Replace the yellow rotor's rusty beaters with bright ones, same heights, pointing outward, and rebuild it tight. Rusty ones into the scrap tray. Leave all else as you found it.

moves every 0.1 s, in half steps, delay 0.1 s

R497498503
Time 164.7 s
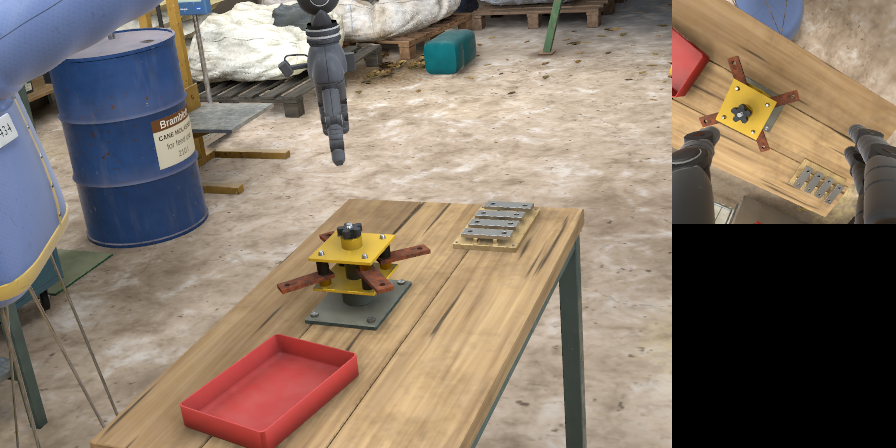C522 R484632677500600500499500600152t500408677i515590678m485590678e462519574

B500503499
R499498501 B500510497
B501520495
B502529493
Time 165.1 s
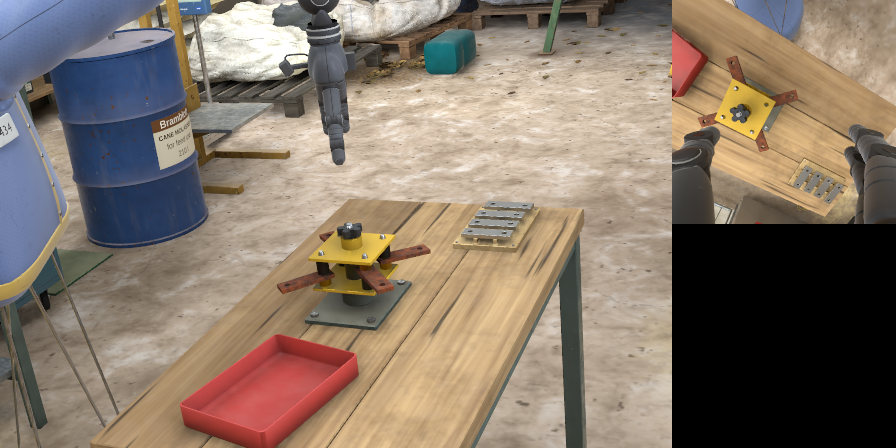C522 R484631680500600501499499600152t500408677i515590678m485590678e462519577

B502538490
B502547488
B503554486
B503559485
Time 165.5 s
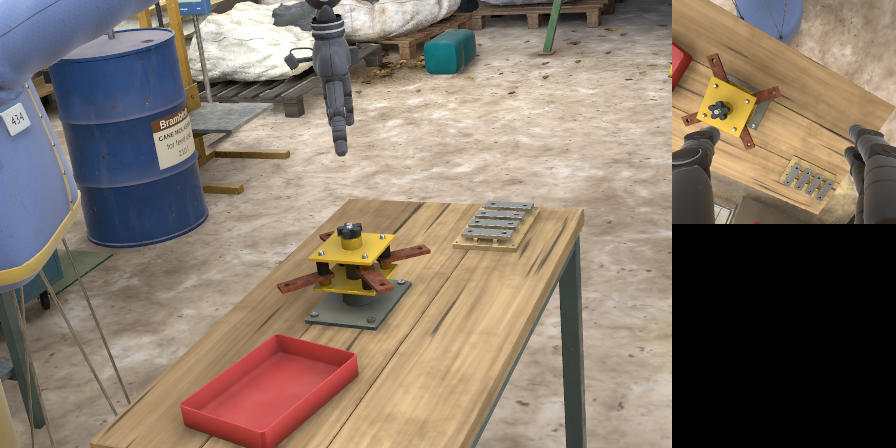C522 R486632694500600500503500600152t500408677i515590678m485590678e461519592

B503563484
B504567483
B504568483
B504568483
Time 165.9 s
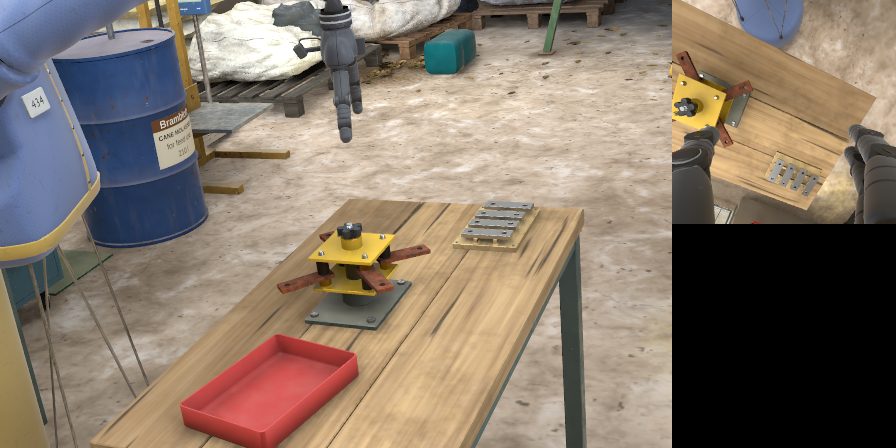C522 R490632711500600500507500600152t500408677i515590678m485590678e460519607

B504566484
B503563484
B503558485
B503552487
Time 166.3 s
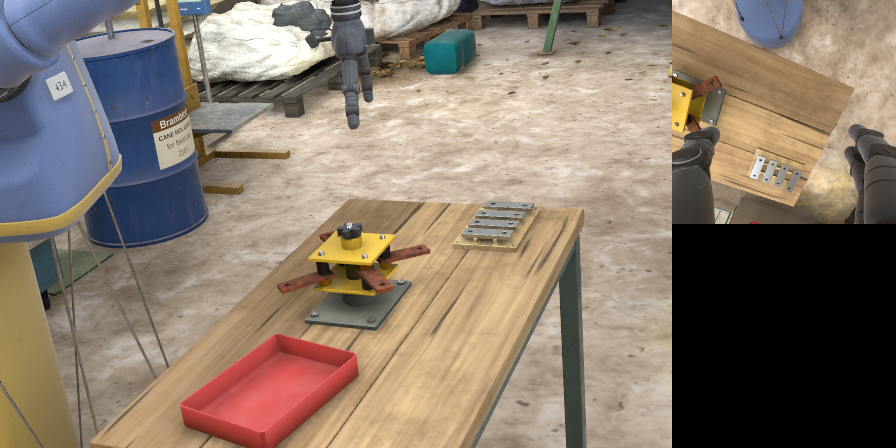C522 R495632731500600500512500599152t500408677i515590678m485590678e460519629

B502544489
B502536491
B502527493
B501518496
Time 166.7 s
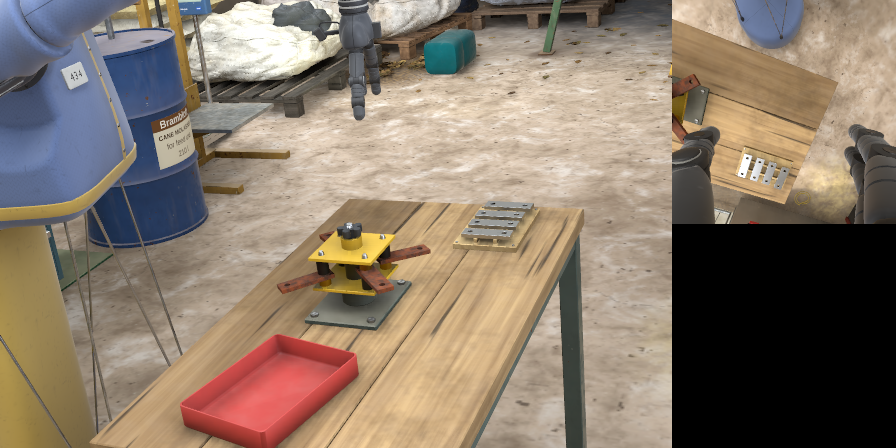C522 R500632745500600500516500599152t500408677i515590678m485590678e461519645

hold
hold
hold
hold
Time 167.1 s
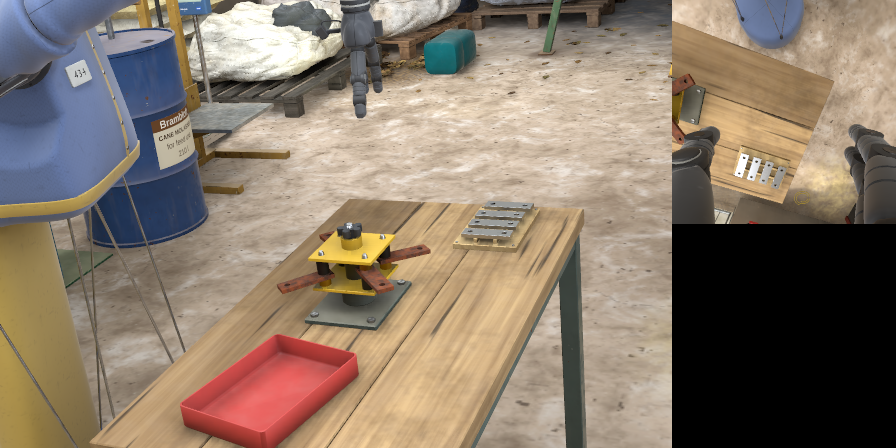C522 R500632745500600500516500599152t500408677i515590678m485590678e461519647

hold
hold
hold
hold
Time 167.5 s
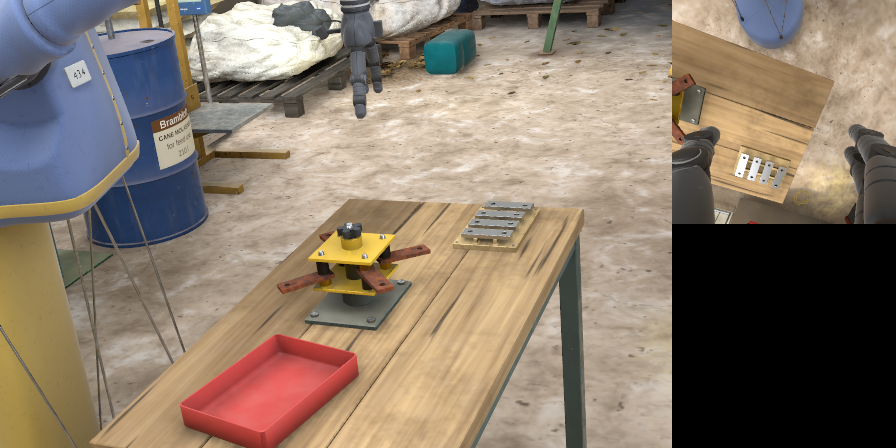C522 R500632746500600500516500599152t500408677i515590678m485590678e461519647

hold
R494500486t500507500i500493500m500493500e492484492
R491502466500498500500t500512500i500488500m500488500e480468480
R486502438500494500500t500511500i500489500m500489500e476478451
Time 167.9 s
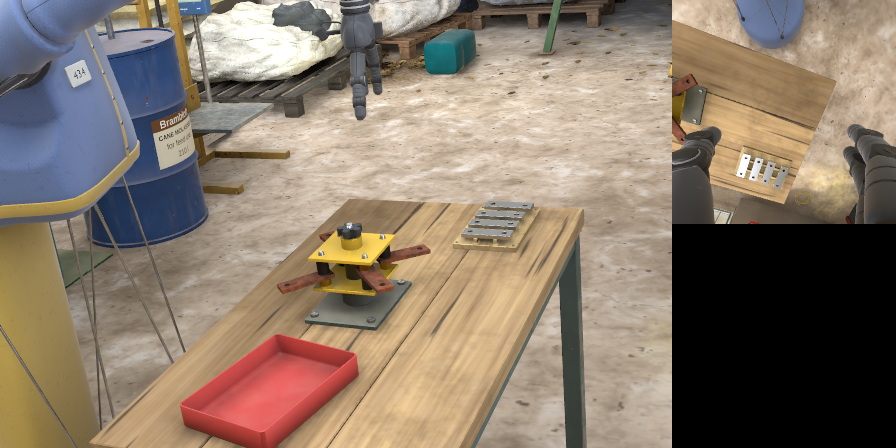C522 R499632742500600500515500599146t500415677i515583679m485583679e458515645

R482506411500492500500t500509499i500490499m500490499e473494419
R479508391500492500500t500507499i500489499m500489499e469502404
R479510385500492500500t500506500i500489500m500489500e466506401
R479510388499492501500t500506500i500488500m500488500e462506402
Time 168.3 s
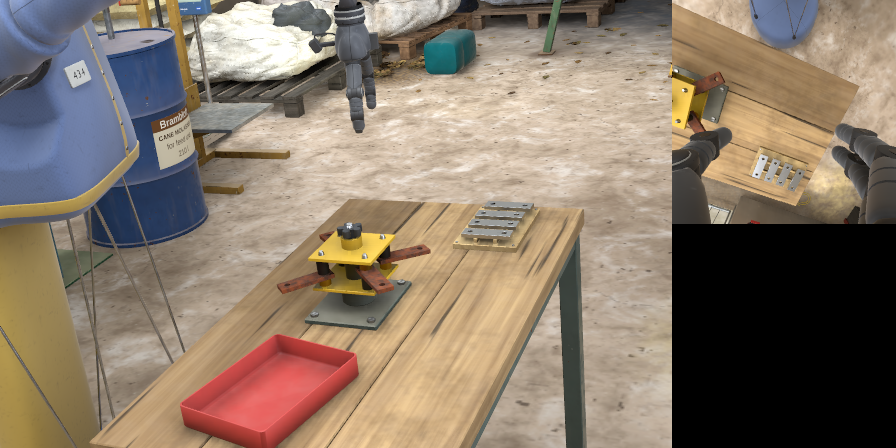C522 R496634719500600501509499600122t500425677i515570678m485570678e451514624

R479510391499490501500t500507500i500487500m500487500e457506407
R477510390499490501500t500508500i500488500m500488500e453508408
R477510390499490501500t500508500i500488500m500488500e449510410
R477512390497490500500t500508500i500488500m500488500e448512414
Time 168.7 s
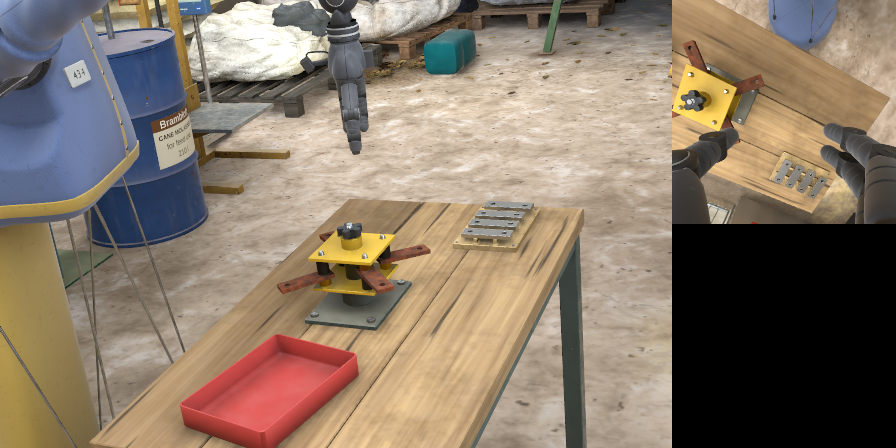C522 R491637694500600501502499600099t500434677i515555678m485555678e441515604

R479514388497488500500t500509500i500488500m500488500e446512418
R479514388497488500500t500510500i500488500m500488500e442514417
R479514391500486500500t500510500i500488500m500488500e441520421
R479518397499484501500t500510500i500490500m500490500e442520428
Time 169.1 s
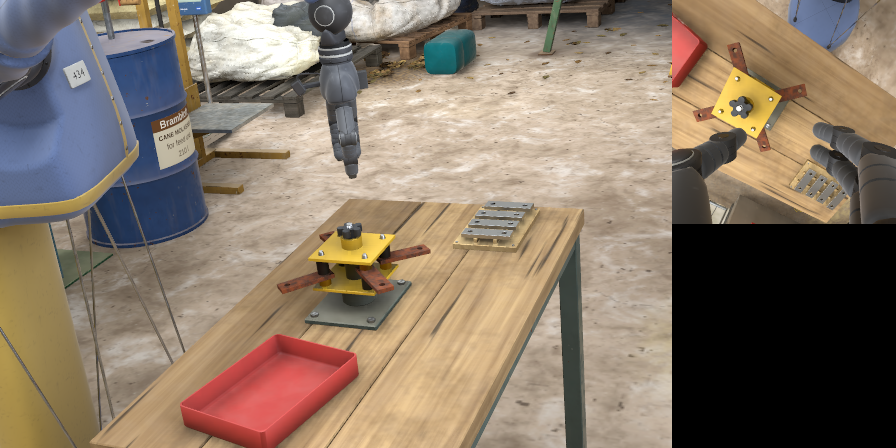C522 R487641669500600501492499600074t500445677i515541678m485541678e428518585

R480520407497484500500t500511500i500495500m500495500e449518441
R487516436497486500500t500512500i500496500m500496500
R493510465499488499500t500512500i500498500m500498500
R496506487t500502500i500497500m500497500
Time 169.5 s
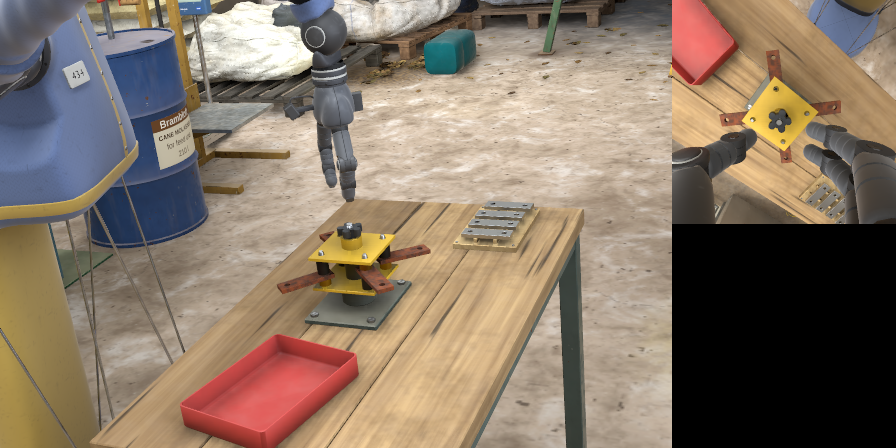C522 R485645653500600501481499598054t500459677i515535678m485535678e419521575

Rt500507498i500493498m500493498
R500498503499500501500t500502500i500499500m500499500
Rt500508499i500496499m500496499
Rt500501501i500504501m500504501
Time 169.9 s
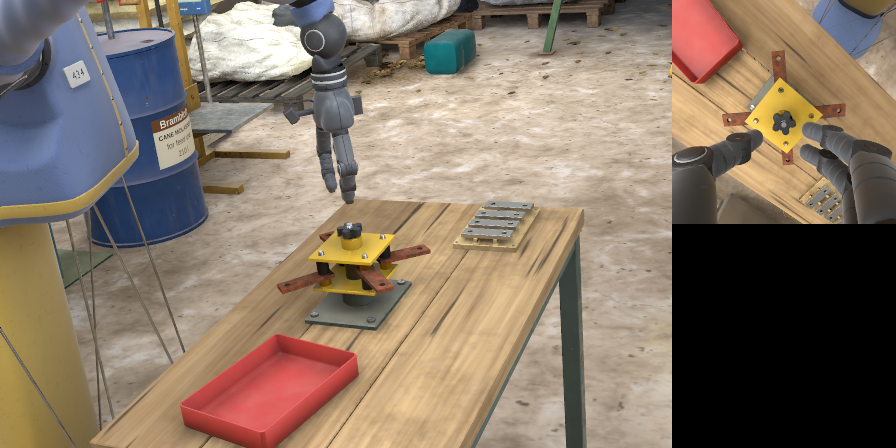C522 R485645653500600500480500598045t500464676i515531677m485531677e419521575

R497496503
hold
hold
R497494506
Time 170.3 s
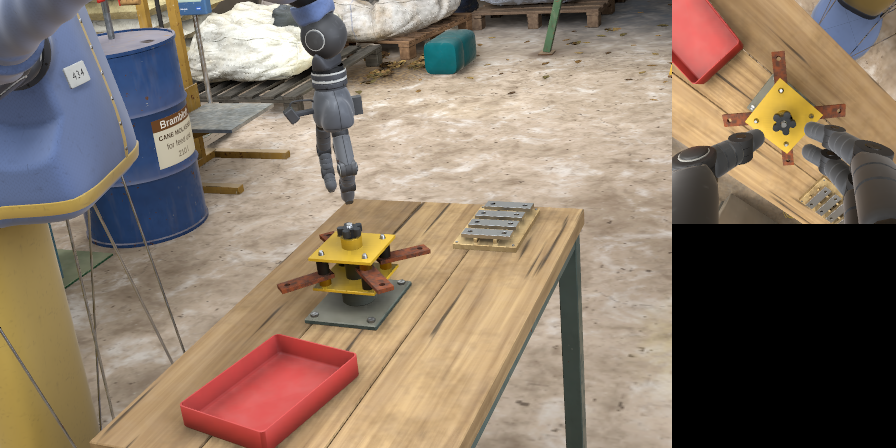C522 R485645653500600500480500598048t500464677i515534678m485534678e419521575

R496494507
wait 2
R499496501
R499500501
R501518501
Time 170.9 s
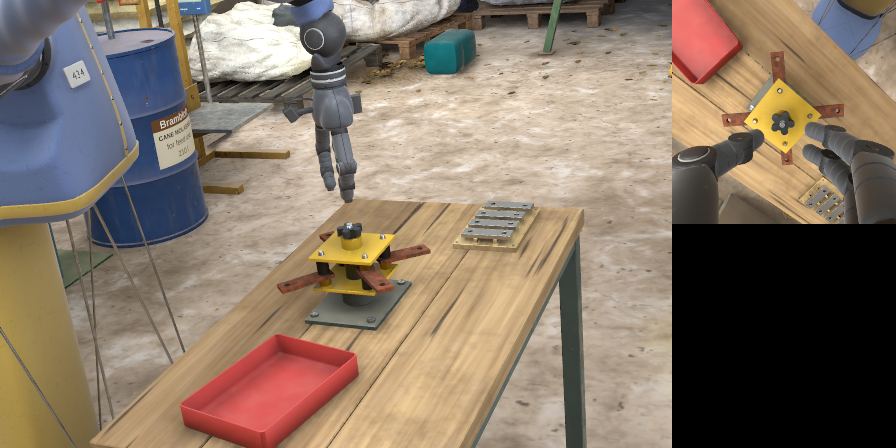C522 R484645653500600500480500598048t500464677i515535678m485535678e419521575

R506540500
R504546499
R501540501e510524496
R497542503e511520500
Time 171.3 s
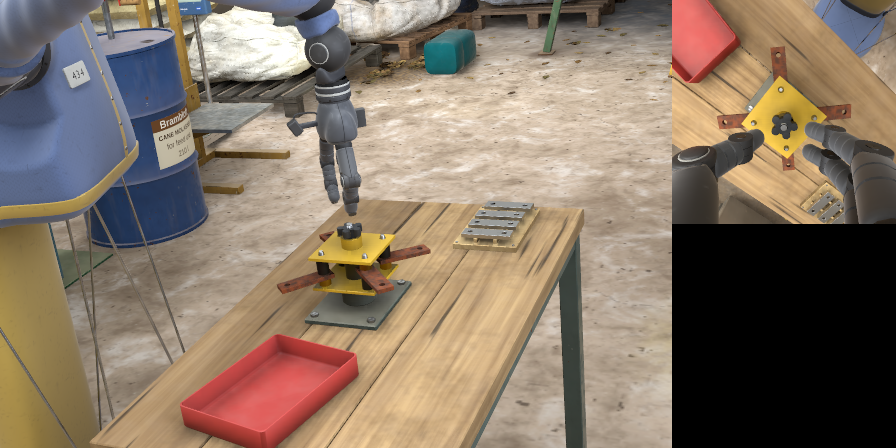C522 R486652653499600500480500598048t500464677i515535678m485535678e422525575

R496546504
R497544503
R499536501
R499520501
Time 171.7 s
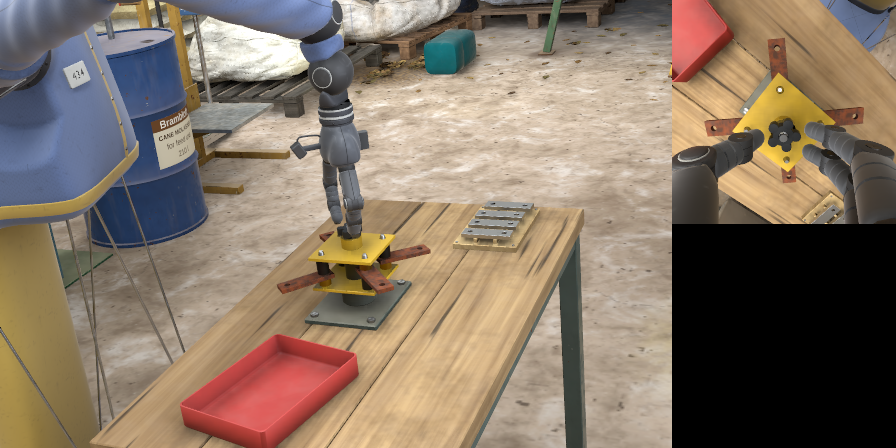C522 R485663653499600500480500598048t500464677i515535678m485535678e426531576

hold
hold
hold
Rt500504500i500497500m500497500
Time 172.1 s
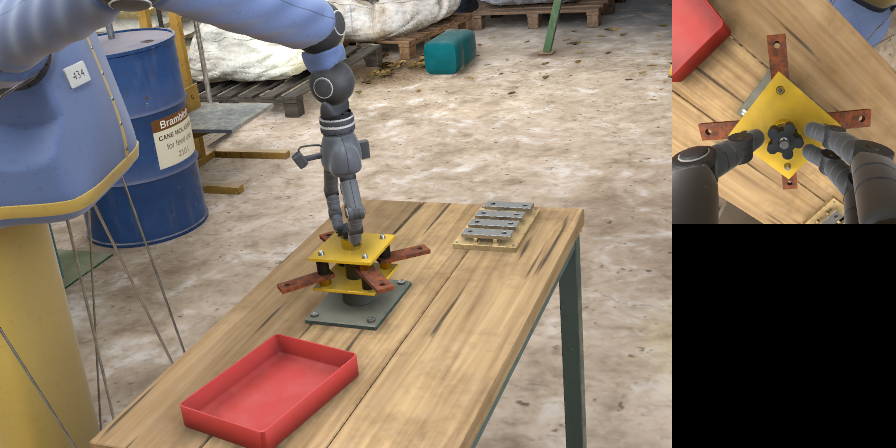C522 R485665653500600500480500598048t500464677i515535678m485535678e426532576

Rt500512500i500488500m500488500
Rt500512500
R497496503t500513500i500488500m500488500
Rt500502499i500500499m500500499
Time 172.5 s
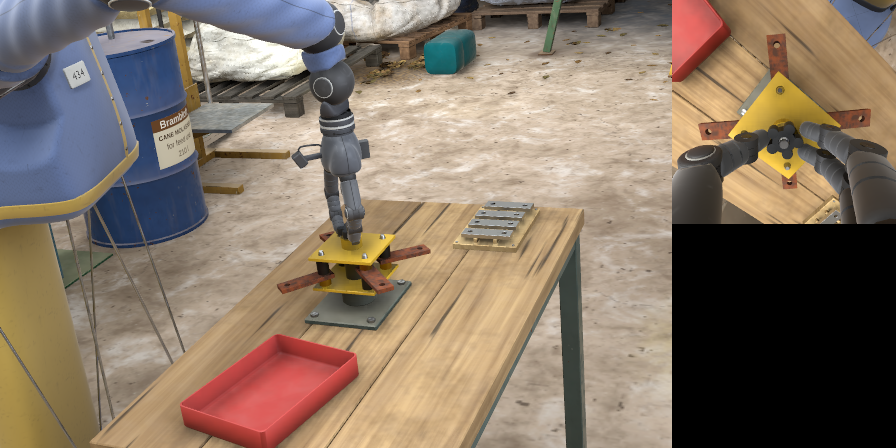C522 R486665653500600500480500598030t500473677i515525678m485525678e426532575

Rt500509496i500496498m500497498
Rt500516493i500491496m500491496
Rt500521491i500486495m500487495
R497496506501498499500i500488496
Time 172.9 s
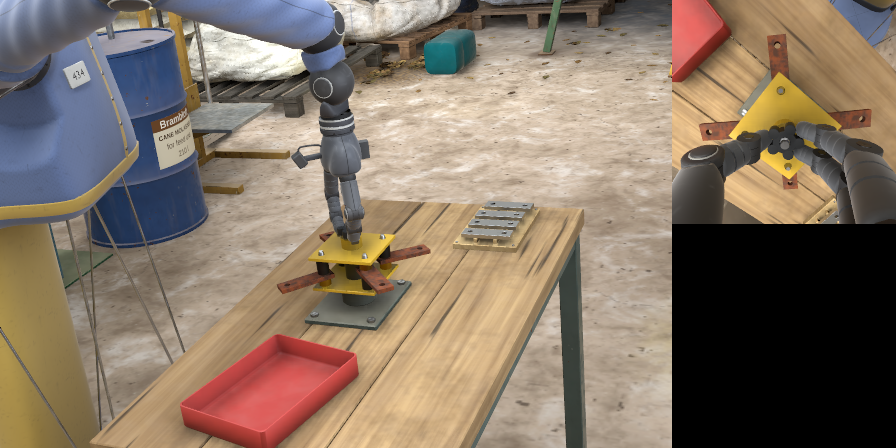C522 R485665652500600500480500598026t500474676i515523677m485523677e426532575

R497496506501488499500t500521492i500487496m500487496
R497494506500478500500t500521492
R497494506500466500500
R497494506500456500500e500492503
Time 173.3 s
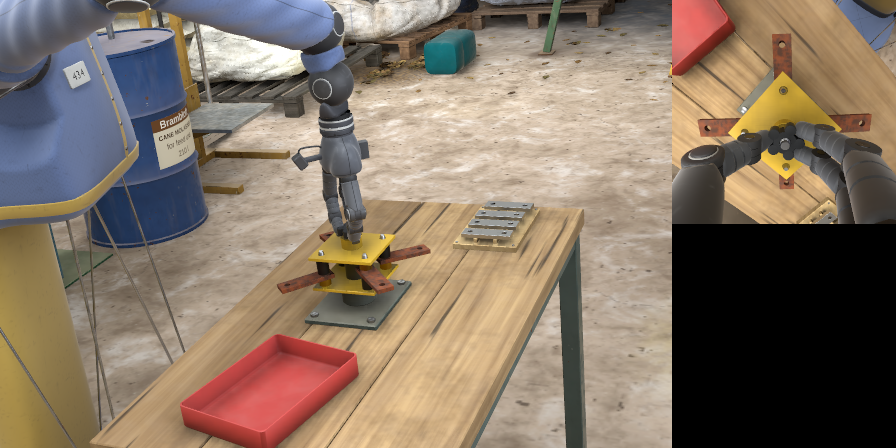C522 R485665652500600500469500595024t500475676i515521677m485521677e425532575

R497494506499446499500
R497494506499442499500
R497494506500460500500e499514493
R499496504500484500500
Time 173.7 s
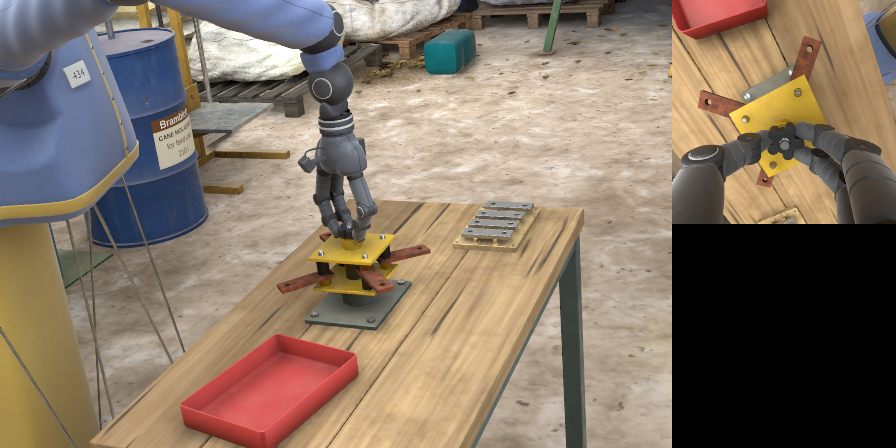C522 R486665653500600500439500579024t500475676i515521677m485521677e426530576

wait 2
R497494506t500512496i500493498m500493498
Rt500501500i500499500m500499500
Rt500499500i500501500m500501500
R497494503t500498500i500503500m500503500
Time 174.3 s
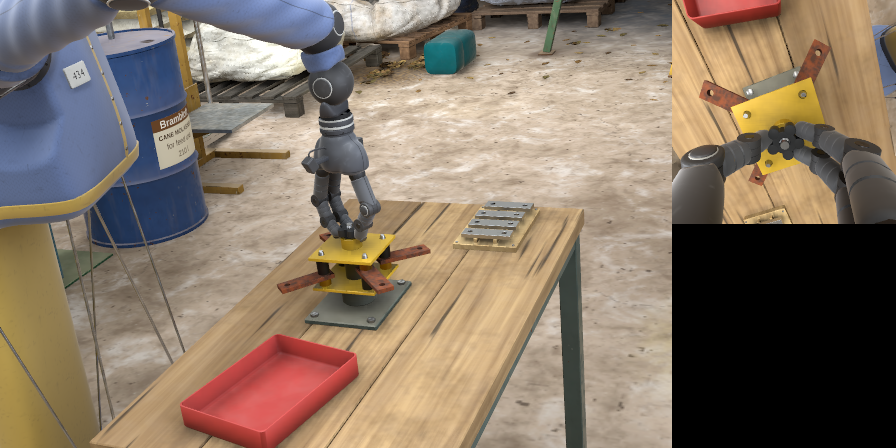C522 R486665653500600500434500575025t500474677i515522677m485521677e425531575

R497494503t500497499i500504500m500504500
Rt500494499i500509500m500509500
Rt500491500i500511501m500512501
Rt500494500m500509501
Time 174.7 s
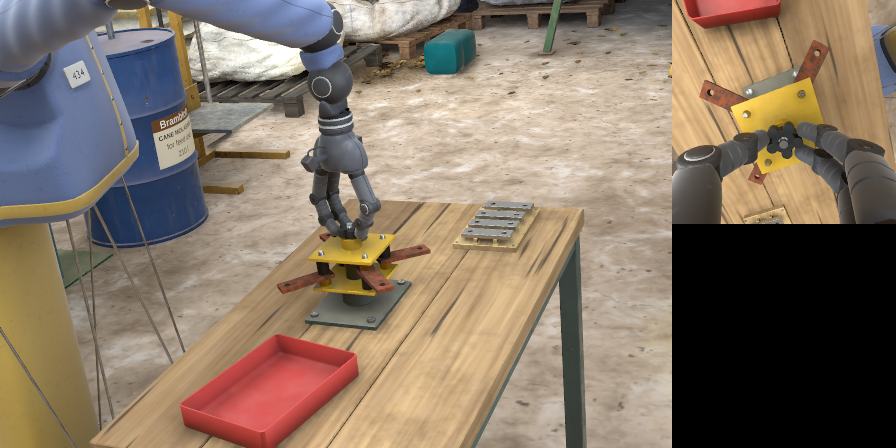C522 R485665653500600500434500575037t500468676i515528677m485528677e425531575

hold
hold
R493498510
R487498518
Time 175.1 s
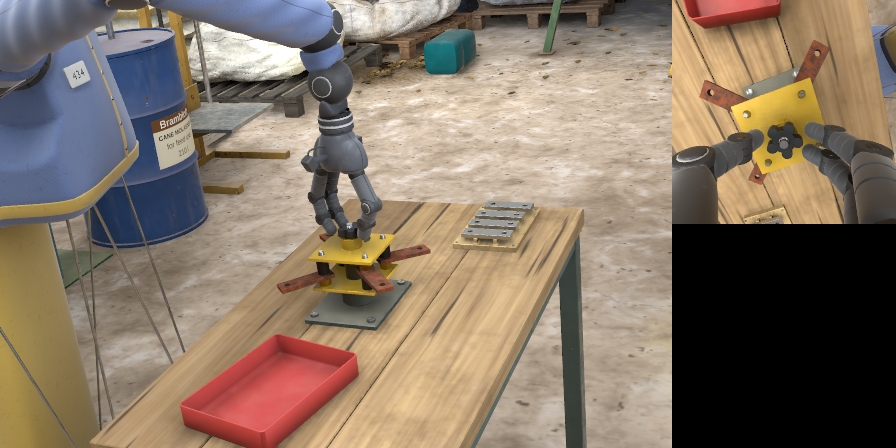C522 R485665653500600500434500575048t500464676i515534678m485534678e425531575

R497498534
R513498547
R507498552t500504500e533498532
R489496548t500506500
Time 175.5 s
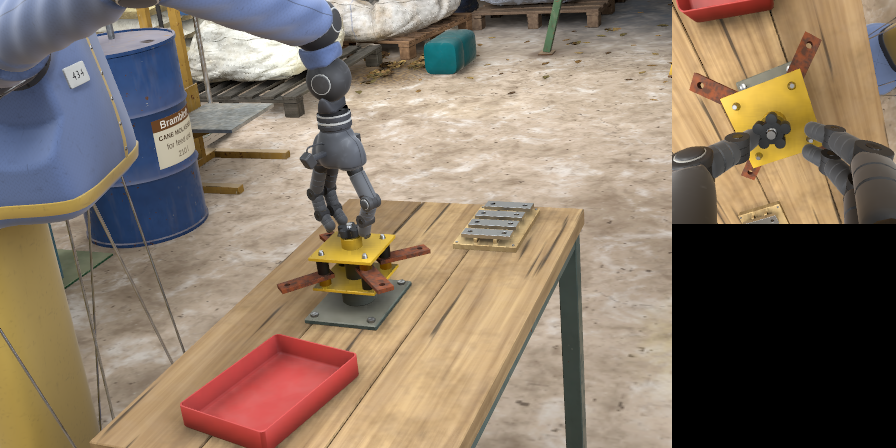C522 R485665659500600500434500575052t500460677i515534678m485534678e429531579

R468494535
R451496516t500506499
R445498490
R448498468
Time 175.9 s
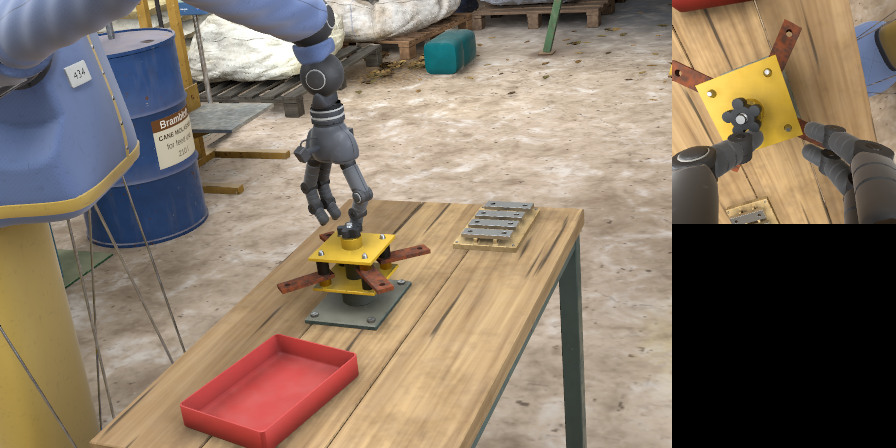C522 R479664666501600500433500574045t500467676i515535678m485534678e430530580

R466498452e459504462
R489500449t500494501
R513500456t500492502
R534498469t500491502
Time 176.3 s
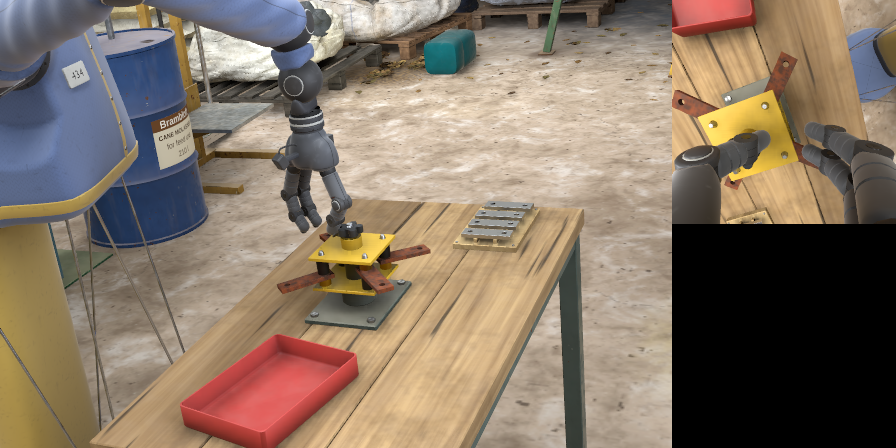C522 R473664656501600500433500575041t500471675i515535678m485534678e422531573

R549496490t500490502
R557496514t500490502
R548496537e537498534
R533496549e538496538
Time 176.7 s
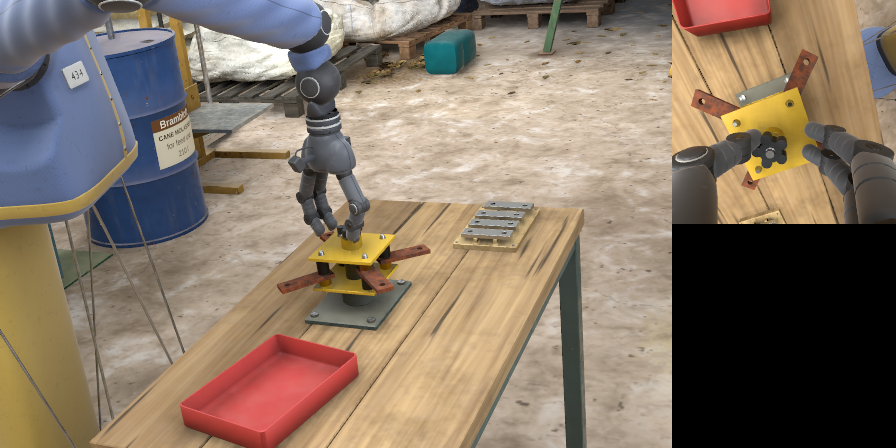C522 R482664654500600501434500575052t500460677i515535678m485534678e425532575

R507496549t500502500e530498530
R483496545t500504500
R463496531t500506499
R451496513t500507499
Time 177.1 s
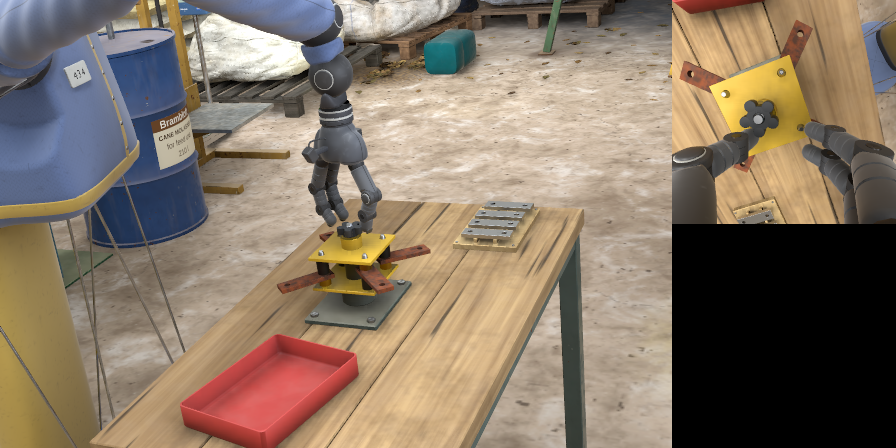C522 R484664665500600500434500575054t500458678i515535678m485534678e432530582

R445498487t500508499
R445500465t500506499
R465500451t500499500e458506458
R489500446t500495501
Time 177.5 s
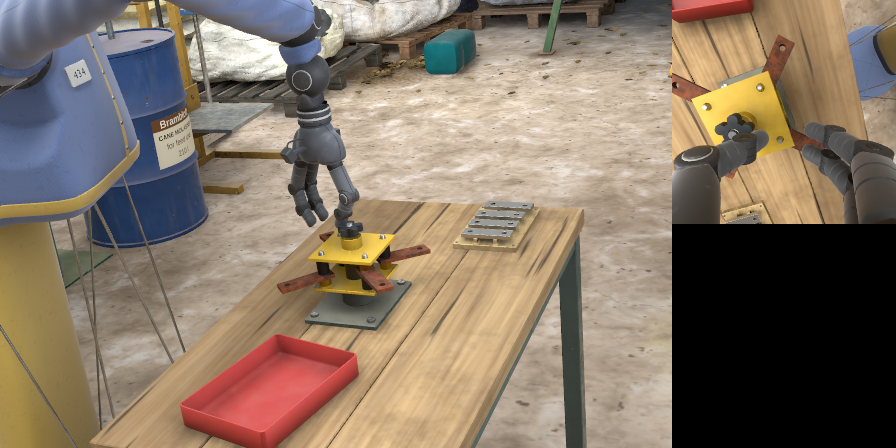C522 R474664662501600500433501574041t500471675i515535678m485534678e425530575

R516500456t500493501
R535498470t500492502
R549496493t500491502
R558496515t500491502
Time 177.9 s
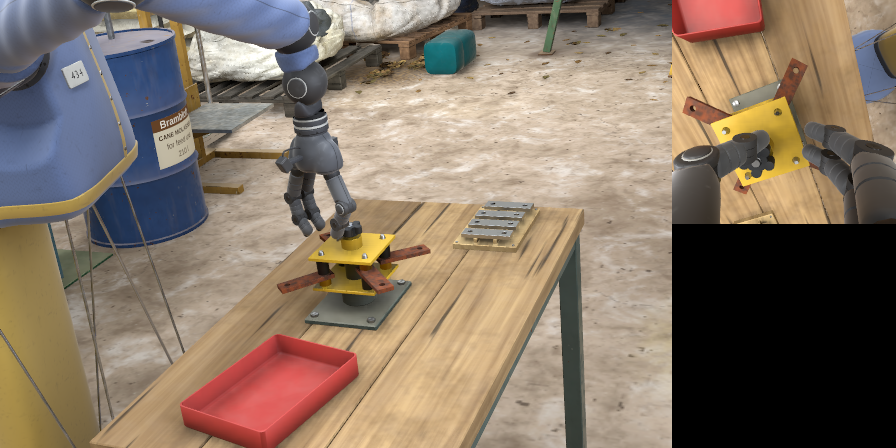C522 R476664653500600500434500575043t500469675i515535678m485534678e422531572

R548496537t500496500e537498534
R530496549e537496537
R504494549t500502499e527500527
R482496544t500504499e517502517
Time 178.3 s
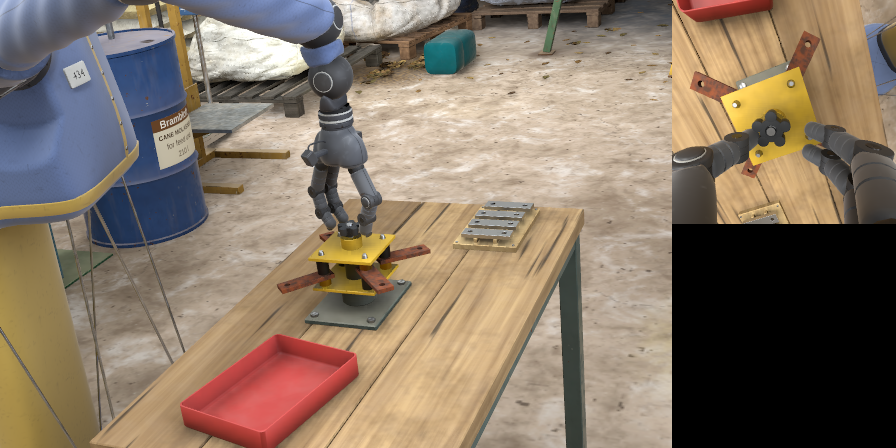C522 R486664659500600500434500575054t500458677i515535678m485534678e429530580

R463496528t500506499e503502503
R451496513t500507499e487504484
R445498487t500509499e473506470
R445500462t500507500e460508458
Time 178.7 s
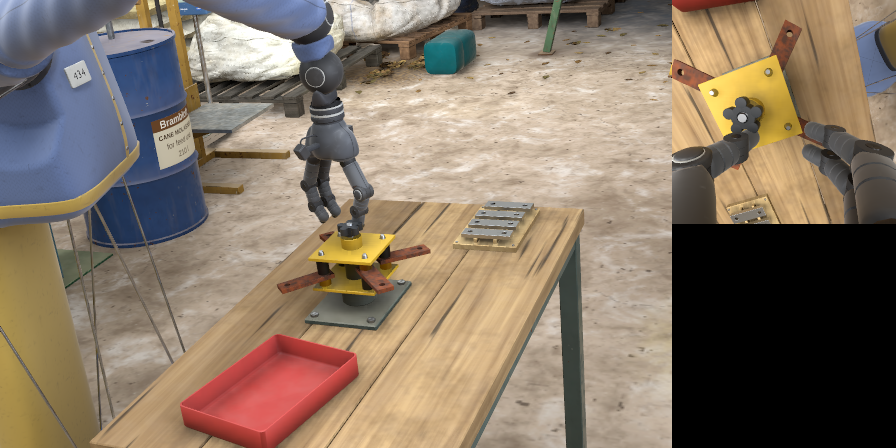C522 R481663667501600500432500574052t500460677i515535678m485534678e431530582

R466500449e458512455
R489500446t500495502e462510462
R516500456t500493502
R537498472t500492501
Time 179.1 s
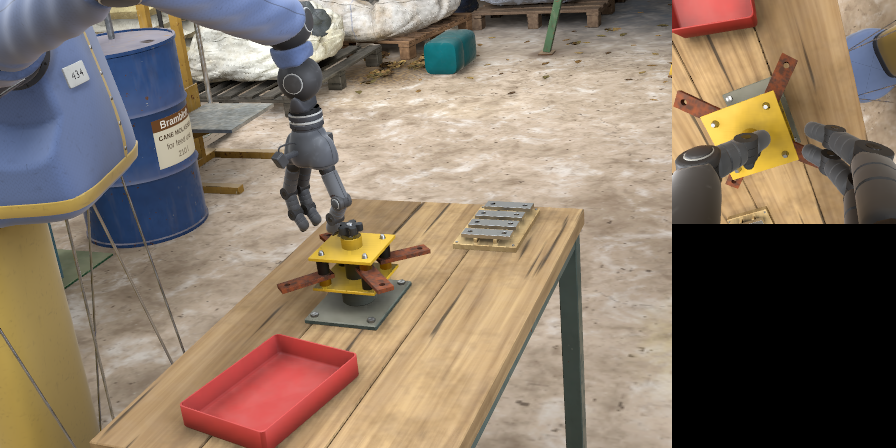C522 R473663656501600501433500574042t500470676i515535678m485534678e422530573

R549496496t500491501
R557496517t500491501
R547496538
R528496551t500501500e538496538
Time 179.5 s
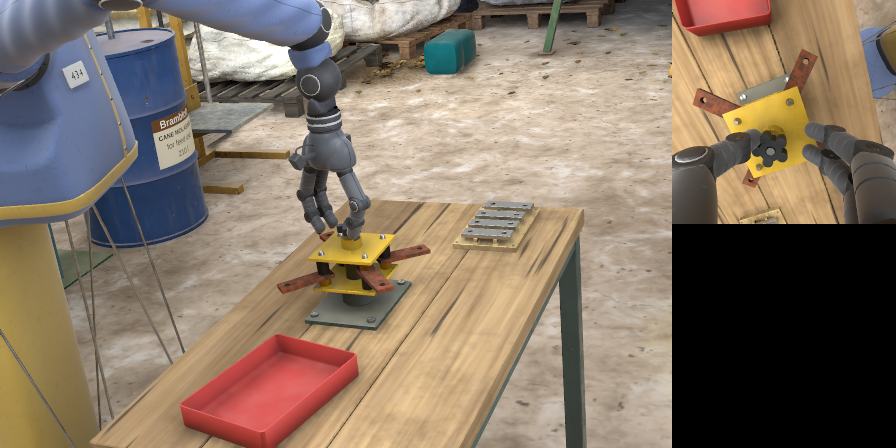C522 R484663655500600500434500575053t500459677i515535678m485534678e427531577

R504494549t500503500
R482494544t500504500
R462496527t500506499
R451496510t500506499
